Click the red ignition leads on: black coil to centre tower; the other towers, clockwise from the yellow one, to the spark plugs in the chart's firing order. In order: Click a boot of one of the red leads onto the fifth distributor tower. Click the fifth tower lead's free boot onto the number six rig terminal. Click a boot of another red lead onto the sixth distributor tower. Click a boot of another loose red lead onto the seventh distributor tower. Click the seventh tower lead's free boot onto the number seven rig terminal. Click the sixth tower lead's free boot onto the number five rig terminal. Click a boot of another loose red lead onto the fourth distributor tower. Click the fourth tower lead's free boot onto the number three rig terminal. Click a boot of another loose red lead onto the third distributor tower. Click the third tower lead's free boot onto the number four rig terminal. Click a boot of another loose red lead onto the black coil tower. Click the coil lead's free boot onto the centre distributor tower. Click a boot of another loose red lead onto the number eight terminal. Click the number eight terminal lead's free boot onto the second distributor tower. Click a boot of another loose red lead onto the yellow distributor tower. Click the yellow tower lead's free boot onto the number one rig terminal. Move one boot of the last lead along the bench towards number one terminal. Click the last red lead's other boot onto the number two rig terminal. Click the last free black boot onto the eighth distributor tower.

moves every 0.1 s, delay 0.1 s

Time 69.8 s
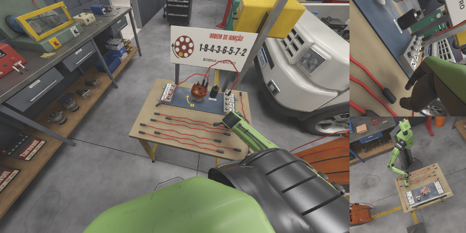C556 R593659346544589490524499597009t515530624i515564625m507544574r490540566e601606263 E482556

hold
R500500500
R499501500t500498500i500502500
R493508501501502504500
R487514502502504508500
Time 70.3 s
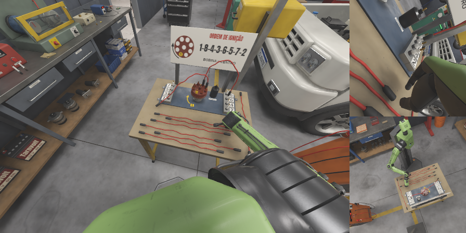C556 R593660346544589489524500597011t515529624i515565625m507544574r490540566e601606262 E482556

R488517501502504508500
R493516501502502506500
R498514500501501504500
R500511500501500503500
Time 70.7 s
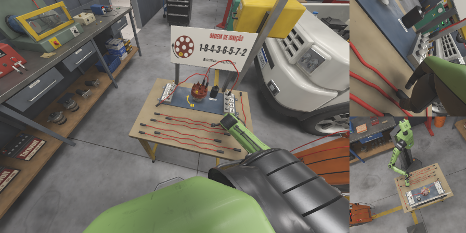C556 R589666346536593490529500596012t515528624i515566625m507544574r490540566e597610261 E482556

R500506500
Rt501500500
Rt502505500i500496500
R502502500
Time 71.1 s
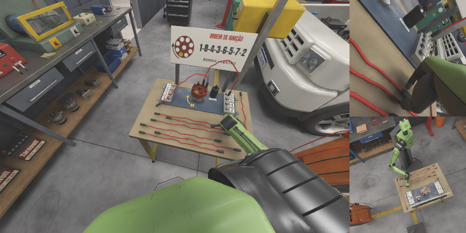C555 R588669347533594490529500596012t512528624i515566625m507544574r490540566e596611261 E482556

Ri500495500
Rt503500500i501495500
Ri501495500
Ri501495500
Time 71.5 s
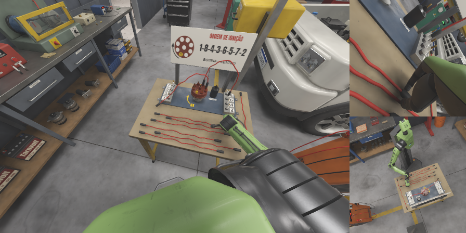C555 R588669347533594490529500596008t512529624i516560625m507544574r490540566e596611261 E482556

Ri500495500
R503502500i500495500
Rt503505499i500495498
Rt504515497i502487495m500500497r500500498
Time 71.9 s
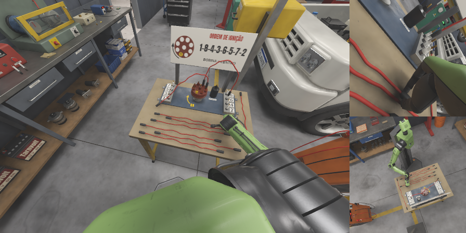C555 R588669347533594490529500596006t512528624i516556626m507544574r490540566e596611261 E482556

Rt505523493i504479490r500500497
Rt505525492i504479490m500500497r500500497
Rm500500497r500500497
Rm500500497r500500497
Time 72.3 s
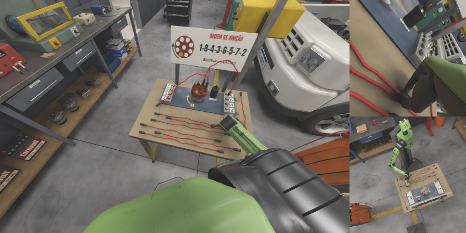C555 R588669347533594490529500596004t512530624i517553625m507544571r490540563e596611261 E482556

Rm500500497r500500497
Rm500500497r500500497
hold
Rt505522493i503482492
R503501500t504512497i501494497m500500502r500500503
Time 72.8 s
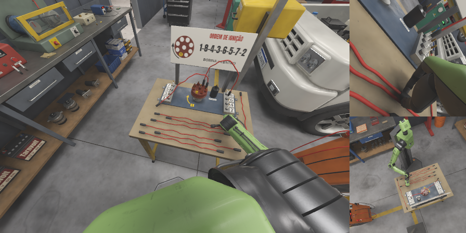C555 R588669347533594490529500596003t512530624i517553625m507544567r490540559e596611261 E482556

Rt504510498i501495498m500499507r500500506
Rt504518495i502486494m500500504r500500503
Rt505525492i504478490m500500498r500501498
R502501501m500500497r500500497
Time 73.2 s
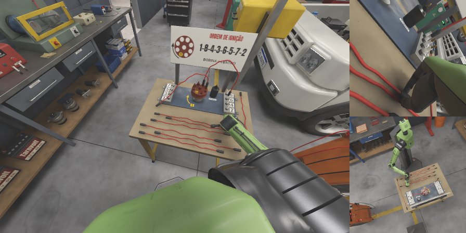C555 R588669346533594490529500596004t512530624i516555625m507543572r490540563e596611261 E482556

Rm500500497r500500497
Ri504480491m500500497r500501497
Rr500501497
Rm500500497
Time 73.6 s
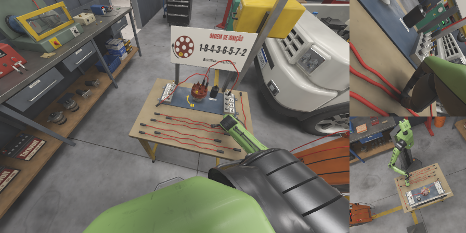C555 R588669347533594490529500596003t512531624i516553625m507544567r490541558e596611261 E482556

Ri504479490m500500497r500501498
R502501500t505523493i503482492m500500499r500501500
R501500499t504514497i501493497m500500502r500499503
R500500499t504502500i499506500m499501507r500499505
Rt503498500i497510500m499501508r500499505
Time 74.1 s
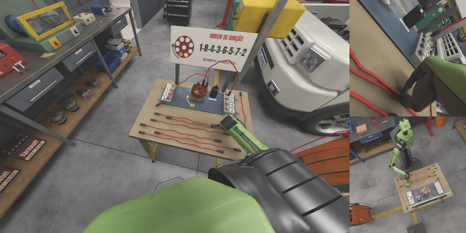C556 R588668346533594490529500596002t512532624i519554625m507544565r490542558e596611261 E482556

Rt504497500i498510500m500501504r500499506
Ri498507500m500500502r500499505
R500495500501499499500t503497500i498502500m500500501
R500486500501497497500t503498500i499499500
